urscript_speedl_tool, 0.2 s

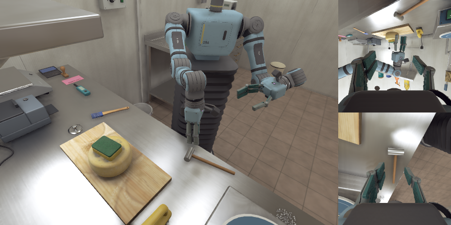R 129 492 484, 15 99 -5, 38 -1 93, 50. L 343 392 595, -89 34 -30, 33 1 -95, 90. Camera 639, 3 62 78, 100 -5 0

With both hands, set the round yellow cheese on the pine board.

speedl(in_tool([0.224, -0.009, 0.040, 0.03, -0.35, -0.38]), a=5) # right
rq_move(148) # right
speedl(in_tool([0.000, 0.000, 0.000, 0.00, 0.00, 0.00]), a=5) # left
rq_move(64) # left
